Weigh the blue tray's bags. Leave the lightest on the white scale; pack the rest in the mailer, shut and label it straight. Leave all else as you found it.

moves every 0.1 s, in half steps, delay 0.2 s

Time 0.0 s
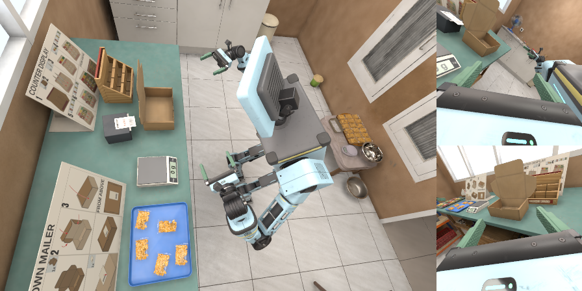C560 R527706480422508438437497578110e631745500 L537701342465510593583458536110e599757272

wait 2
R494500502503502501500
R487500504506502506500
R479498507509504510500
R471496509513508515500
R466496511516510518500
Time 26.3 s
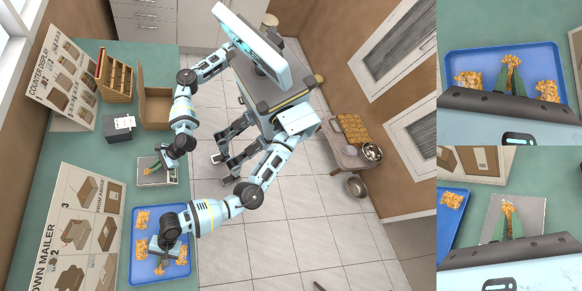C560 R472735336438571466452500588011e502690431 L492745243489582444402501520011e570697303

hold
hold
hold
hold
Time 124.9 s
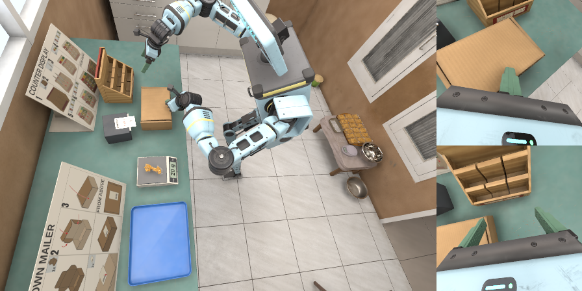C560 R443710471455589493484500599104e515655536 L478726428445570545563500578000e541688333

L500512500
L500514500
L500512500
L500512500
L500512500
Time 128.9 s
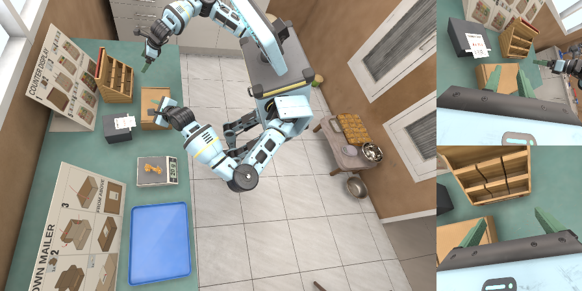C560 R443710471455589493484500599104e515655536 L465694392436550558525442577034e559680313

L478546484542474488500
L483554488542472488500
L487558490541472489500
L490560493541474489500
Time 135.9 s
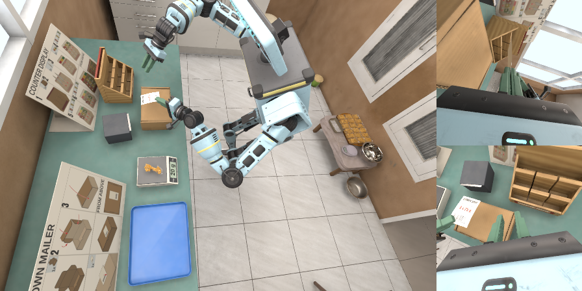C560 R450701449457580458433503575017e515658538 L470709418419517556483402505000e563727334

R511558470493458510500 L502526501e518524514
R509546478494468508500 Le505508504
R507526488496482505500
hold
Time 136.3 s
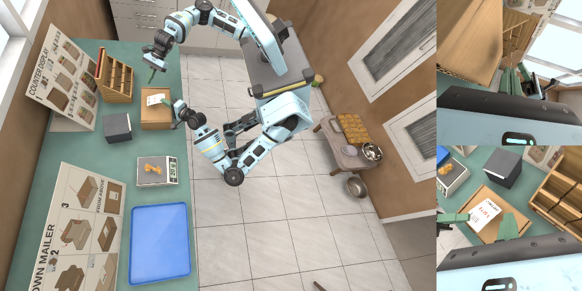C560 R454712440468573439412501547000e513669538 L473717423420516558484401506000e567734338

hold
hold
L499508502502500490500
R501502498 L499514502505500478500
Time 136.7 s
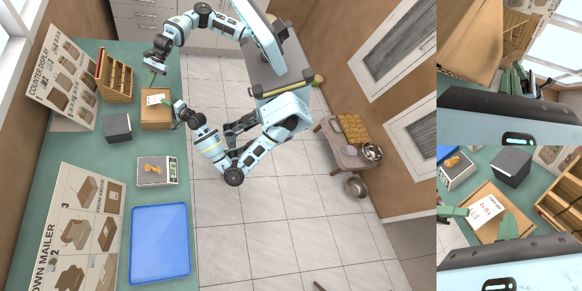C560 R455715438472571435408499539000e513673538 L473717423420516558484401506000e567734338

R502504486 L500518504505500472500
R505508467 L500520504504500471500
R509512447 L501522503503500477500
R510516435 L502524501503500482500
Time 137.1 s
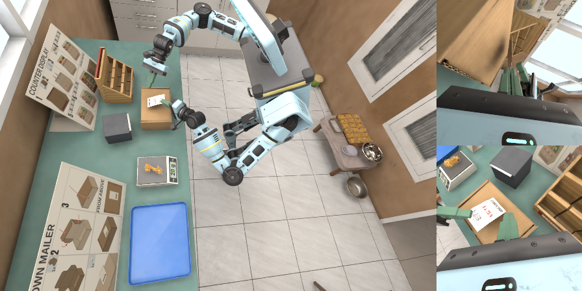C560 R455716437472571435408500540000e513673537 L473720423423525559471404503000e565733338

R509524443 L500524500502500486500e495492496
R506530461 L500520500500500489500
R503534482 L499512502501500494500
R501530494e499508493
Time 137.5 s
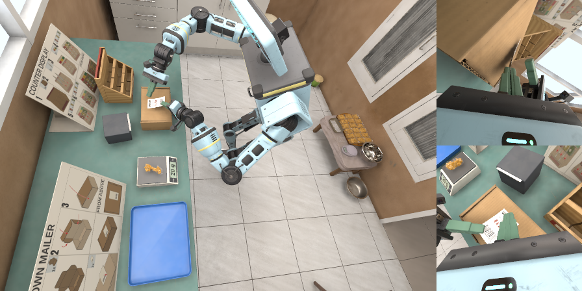C560 R457720425472571435408500539000e510674528 L473725424427535559457410501000e563731339

R500518500 L500500500
hold
hold
R500500500
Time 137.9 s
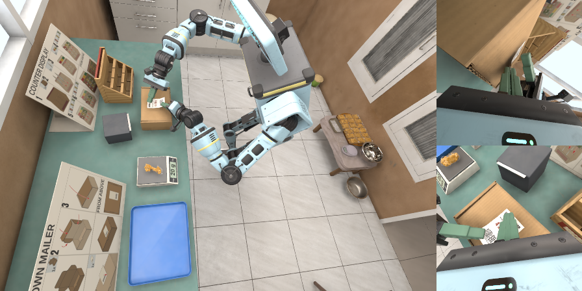C560 R457725422472571435408500540000e509676525 L473726424428537559455411501000e563731339

hold
R500504500
R500508500
R500510500
R500508500
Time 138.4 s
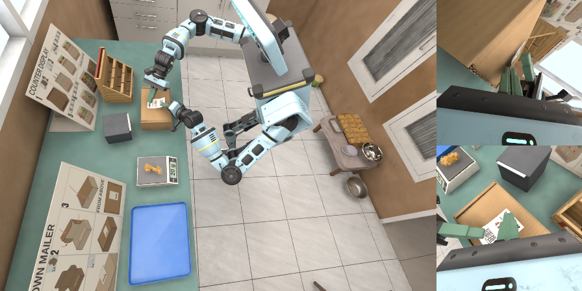C560 R457726422472571435408500540000e509676525 L473726424428537559455411501000e563731339

R500508500
R500508500
R500510500
R500500500
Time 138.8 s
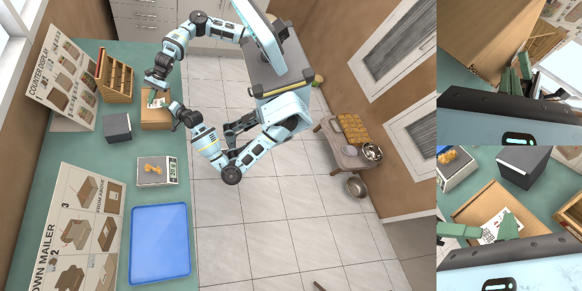C560 R457728423472571435408500540000e509677525 L473726424428537559455411501000e563731338

hold
hold
hold
hold
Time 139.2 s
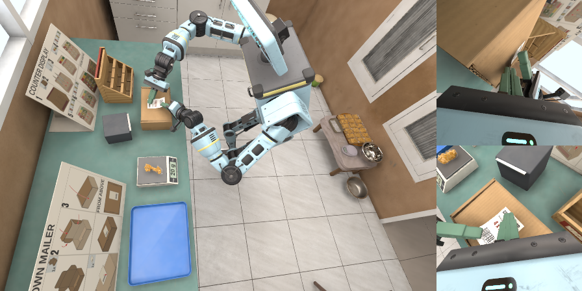C560 R457728422472571435408500540000e509677525 L473726424428537559455411501000e563731338

hold
R500504500
R502508501500498500500 L500500500500500500512
L500498500
R502508501 L500496500
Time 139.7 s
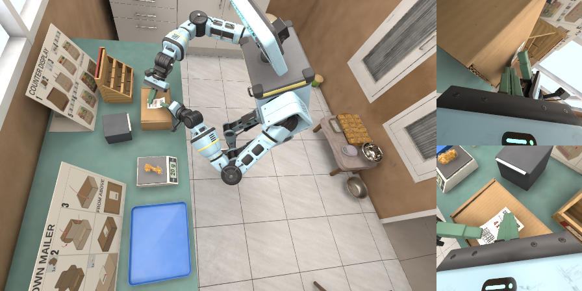C560 R457728422472571435408500540000e509677525 L473726424428537559455411501000e563731338

L500496500
L501494498
L509496493
L517498486
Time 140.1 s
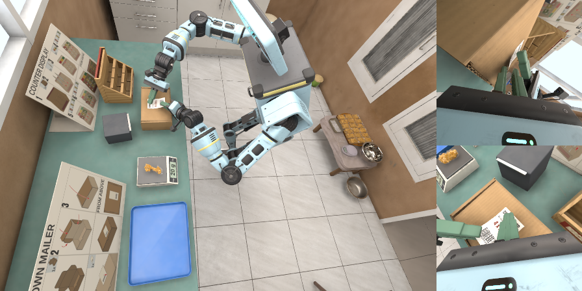C560 R458728422472570435408499539000e509678526 L473726424428537559455411501012e563731338

L521498481
L524498480500500500528
L525498478
L524492475
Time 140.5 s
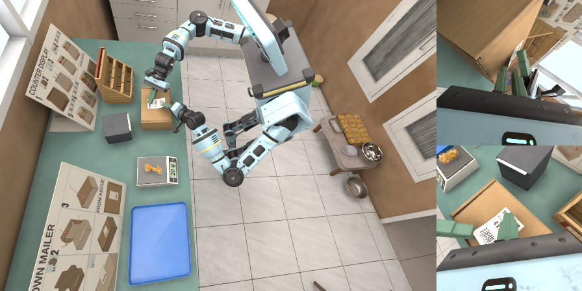C560 R458728422472570435408499539000e509678526 L476725421428537559455411501012e566731336

L524482460e521476457
R499506502 L525468446e523460445
R501494503 L525448437e526450439
R507484503500500500500 L527440431
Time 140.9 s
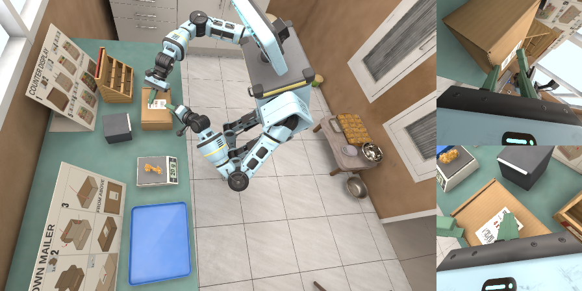C560 R458728422472570434408500539000e509678526 L482722415428537559455411501040e571729329

R524482504 L527440431
R539492506 L525444437
R531506504 L518456451
R516514503 L512470466e523462471
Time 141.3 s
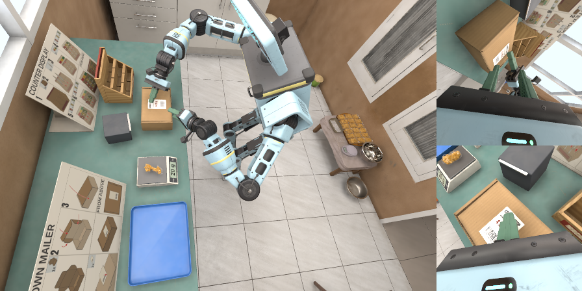C560 R459726423472570435408500539000e510676528 L487712402428537559455411501040e578717316

R506518501 L505486483
R500518500
hold
R500506500
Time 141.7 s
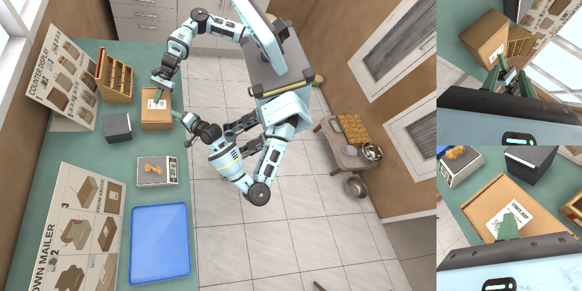C560 R465727424472570435408500539000e510676530 L491703392428537559455411501040e583709310

R504494502
R510482502
R524480504
R539494506
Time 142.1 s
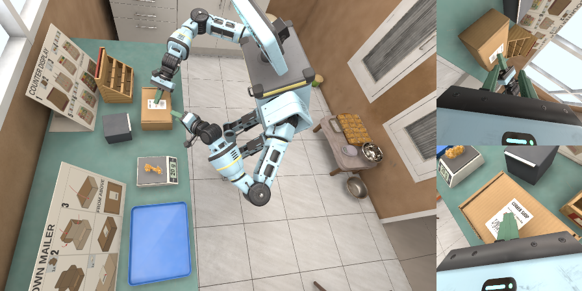C560 R465728424472570434408500539000e511676530 L491704392428537559455411501040e583709310

R533508505
R516514503e501500503 L500500500
R506518501e500502500
R501516498
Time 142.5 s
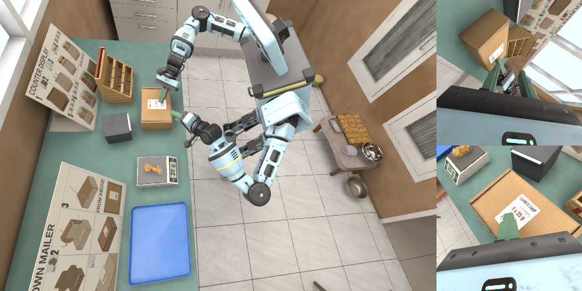C560 R472726425472570435408500539000e511675533 L491703392428537559455411501040e583709310

R500512500
R500506500
R499488502
R500468504501500498540
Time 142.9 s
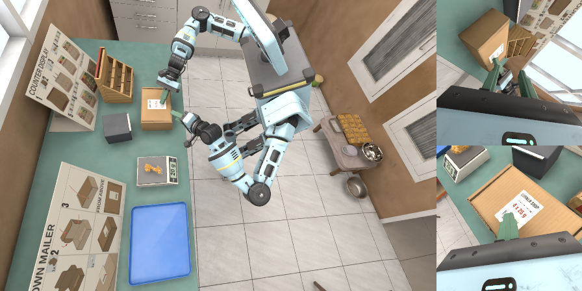C560 R472728425472570434408500539000e511676533 L491703392428537559455411501040e583709310

R500446515500500500540
R500438530500500500540
R499436554500500500538
R498434571e531466561
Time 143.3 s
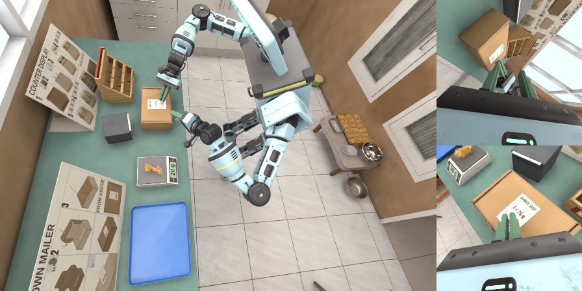C560 R472722426472570435408500539012e512673535 L491703392428537559455411501040e583709310

R497436579
R498440575
R498452560
R498466540
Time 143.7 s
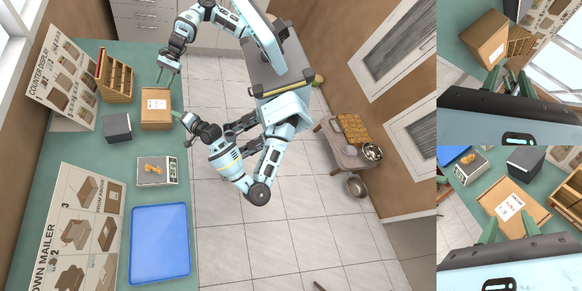C560 R472708441472570435408499539050e518666547 L491703392428537559455411501040e583709310

R498484519
hold
hold
hold
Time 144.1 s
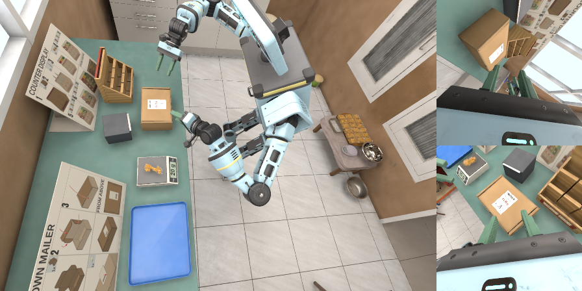C560 R471700450472570434408500539050e523664554 L491703392428537559455411501040e583709310

hold
hold
hold
hold
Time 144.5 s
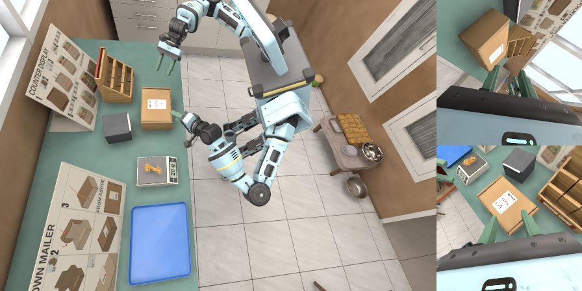C560 R471700450472570435408500539050e523664554 L491703392428537559455411501040e583709310

hold
hold
hold
hold
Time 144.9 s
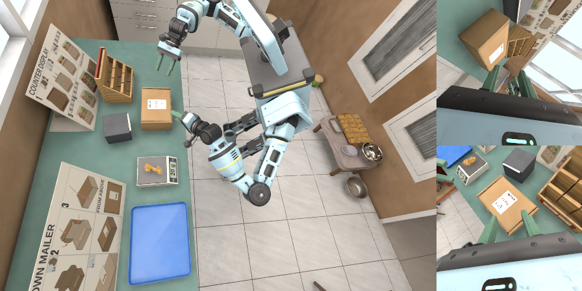C560 R471700450472570435408500539050e523664554 L491703392428537559455411501040e583709310

done
